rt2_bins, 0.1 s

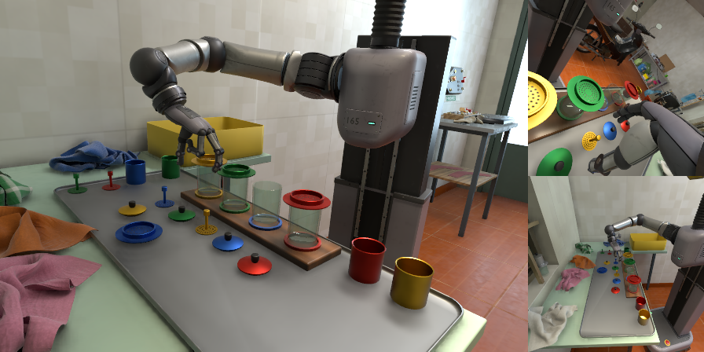R 435 -206 134, -1 1 -100, -25 97 1, 69, tips 12 -2 105, 19 80 105, 5 80 105, -8 34 55. Base. Camera 910 288 327, -78 -55 -30, -59 81 6

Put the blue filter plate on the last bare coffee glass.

0 143 123 117 128 128 124 35 128 128 128 128 128 128 128 128 128 128 128 128 128 128 128
